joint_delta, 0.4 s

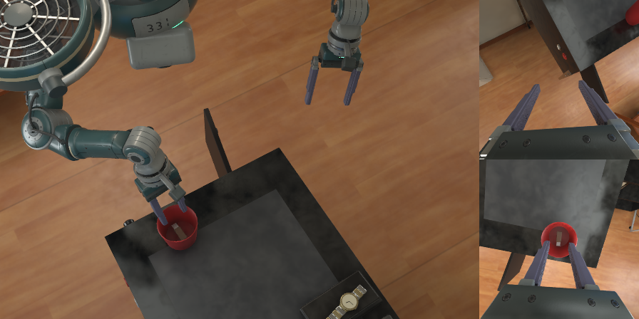R joints 56 30 -49 95 -132 98 39, 438 -151 460, 31 4 -95, 11 -99 0, 38. L joints 45 69 -38 105 -96 79 3, 377 277 489, 30 -28 -91, -44 -89 13, 80. Torso joints 654. Camera 865 -262 1734, -34 21 -92, 49 87 2

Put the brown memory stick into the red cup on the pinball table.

R620516475512602564537542 L499500500500499499500500
